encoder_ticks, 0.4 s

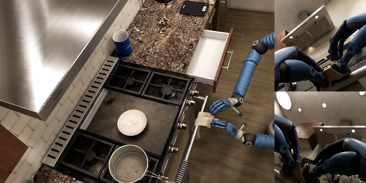R joints 32 33 -53 87 -98 -45 135, 863 -176 796, 97 16 -17, 17 3 99, 25, tips 15 22 144, 23 61 142, 6 61 142, -11 62 138. L joints 39 11 -50 66 18 28 28, 884 -127 774, 60 -76 -25, -29 8 -95, 0, tips 8 -36 143, 16 -45 143, 5 -49 145, -11 -42 138. Torso joints 366. Camera 1418 565 2310, -9 -61 -79, -92 36 -17
2407,2427,1449,3036,938,1536,3587,25,15,22,144,23,61,142,6,61,142,-11,62,138,2489,2177,1481,2793,2250,2369,2371,0,8,-36,143,16,-45,143,5,-49,145,-11,-42,138,366

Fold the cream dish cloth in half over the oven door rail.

2423,2407,1411,2961,806,1404,3704,25,15,21,144,23,62,142,6,61,142,-11,62,138,2489,2177,1481,2793,2250,2370,2371,0,17,-66,138,18,-28,134,5,-36,138,-11,-43,138,366
